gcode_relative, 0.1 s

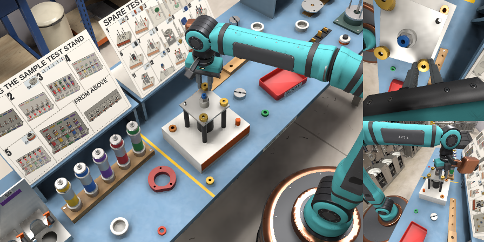R 580 8 209, 0 0 -100, 98 21 0, 24. Camera 134 782 1216, 35 -49 -80, -86 -50 -7

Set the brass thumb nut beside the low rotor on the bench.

G91 G1 X-0.1 Y-0.3 Z0.1 A0.0 B0.0 C11.2 S0.2
